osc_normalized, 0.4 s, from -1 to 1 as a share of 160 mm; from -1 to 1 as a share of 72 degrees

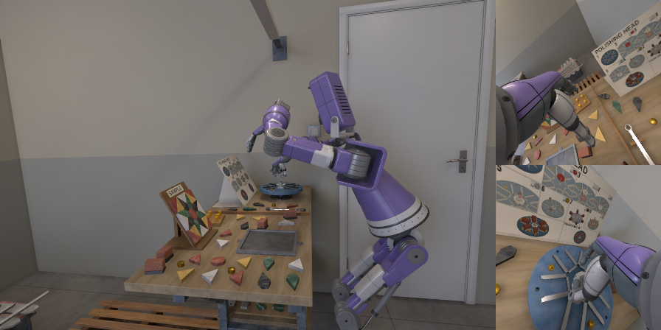R 433 -389 138, 0 -1 -100, 83 -56 0, 22, tips 16 21 107, 17 73 107, 7 43 74, -10 40 66. L 478 -79 343, 0 0 -100, -100 0 0, 96, tips 15 12 123, 21 -106 124, 4 -106 125, -13 -107 122. Base. Camera 228 1347 480, 22 -96 -15, -98 -21 -5

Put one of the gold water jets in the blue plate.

[0.063, 0.515, -0.005, 0.001, -0.001, 0.401, 0.54, 0.000, 0.000, 0.000, 0.000, 0.000, 0.000, 0.000, 0.000, 0.000, 0.000, 0.000, 0.000, 0.000, 0.000, 0.000, 0.000, 0.000, 0.000, -1.00, 0.000, 0.000, 0.000, 0.000, 0.000, 0.000, 0.000, 0.000, 0.000, 0.000, 0.000, 0.000, 0.000, 0.000, 0.000]
